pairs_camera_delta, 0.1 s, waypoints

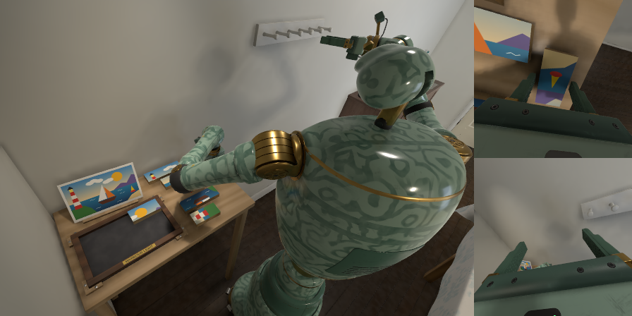R 303 -399 799, -89 -32 31, 43 -43 79, 110. L -122 59 1119, -11 74 66, 75 -37 54, 67. Camera 827, 11 -74 -66

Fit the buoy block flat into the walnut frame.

R: position x=+0 y=+0 z=+0 rotation rx=+0.0 ry=-0.1 rz=-0.1 | L: position x=+0 y=+0 z=+0 rotation rx=+0.1 ry=+0.0 rz=+0.0 grip=-23
